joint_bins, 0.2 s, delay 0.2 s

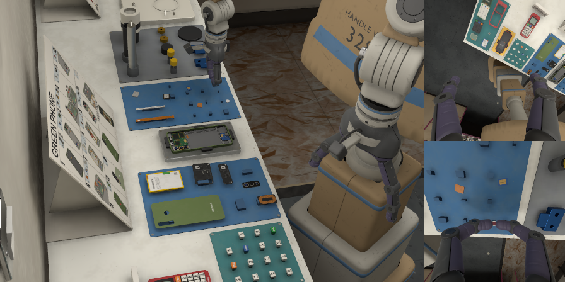R joints 18 95 -110 109 2 -14 -152, 12 -533 28, 0 1 -100, -50 -86 -1, 4, tips 0 -11 130, 0 10 131. L joints 129 11 -107 89 -82 38 -104, 386 136 416, 0 0 -100, 0 -100 0, 126, tips 0 75 146, 0 -74 147. Torso joints 597. Base. Camera 1002 403 1096, -53 -49 -69, -72 69 6

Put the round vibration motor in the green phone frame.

138 117 145 149 101 103 146 1 128 128 128 128 128 128 128 128 128 128 128 128 128 255 128 128 128 128 128 128 128 128 128 128
